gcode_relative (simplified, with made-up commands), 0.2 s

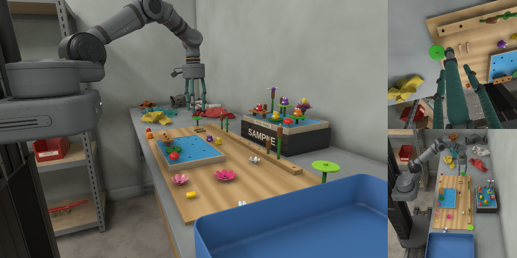R 538 344 107, -1 -1 -100, 50 -86 1, 66. Base. Camera 220 -595 279, 30 92 -26, 95 -32 -5

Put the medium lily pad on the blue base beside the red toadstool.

G91 G1 X17.4 Y28.5 Z-12.4
